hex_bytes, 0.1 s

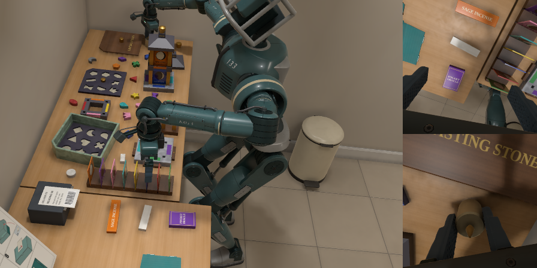R -135 1185 1987, -1 100 -1, -47 1 88, 35. L -51 966 908, 0 100 0, -15 0 99, 110. Base. Camera 1223, 8 67 74, 99 -12 0

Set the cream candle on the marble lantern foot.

8127E874C800800800BAD800800800800800800000800800800
